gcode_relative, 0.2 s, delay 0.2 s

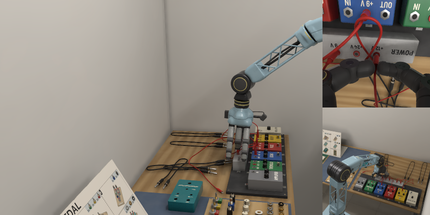R 632 -73 91, 8 -2 -100, -16 99 -3, 2, tips 0 -14 159, 30 94 176, 0 11 160, -30 95 176. Base. Camera 241 1500 722, 41 -87 -27, -91 -41 -5

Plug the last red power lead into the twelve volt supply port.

G91 G1 X0.3 Y0.0 Z-0.4 A0.0 B0.0 C0.0 S0.0
